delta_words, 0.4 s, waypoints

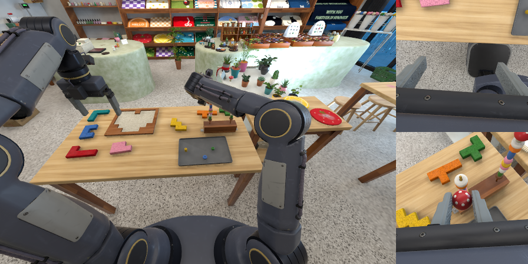R 57 394 604, 29 71 64, 91 0 -42, 30. L -345 292 377, 0 100 0, 100 0 1, 110. Camera 670, 0 73 69, 100 0 0

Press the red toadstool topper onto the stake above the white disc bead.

R right 5 up 13 away 10 tipaway 0 close 10 L right 0
